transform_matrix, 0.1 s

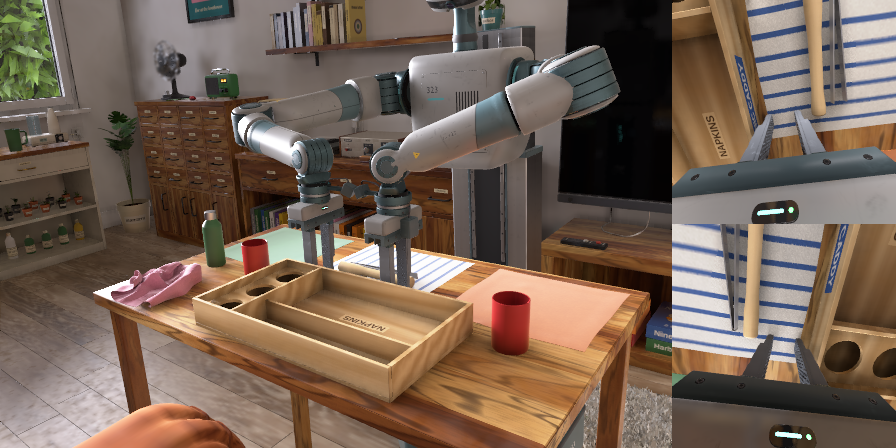R 604 -101 13, 0 0 -100, 100 0 0, 40. L 606 98 13, 0 0 -100, -100 0 0, 40. Base. Camera 1449 682 460, -73 -63 -28, -64 77 -6
right matrix: 0.004 1.000 0.000 0.604 1.000 -0.004 -0.001 -0.101 -0.001 0.000 -1.000 0.013; gripper: 0.040
left matrix: 0.000 -1.000 -0.001 0.606 -1.000 0.000 0.000 0.098 0.000 0.001 -1.000 0.013; gripper: 0.040
base: 0.000 0.000 0.000

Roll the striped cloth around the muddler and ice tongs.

right matrix: 0.004 1.000 0.000 0.603 1.000 -0.004 0.000 -0.101 0.000 0.000 -1.000 0.012; gripper: 0.038
left matrix: 0.001 -1.000 -0.001 0.606 -1.000 -0.001 0.001 0.099 -0.001 0.001 -1.000 0.012; gripper: 0.038
base: 0.000 0.000 0.001
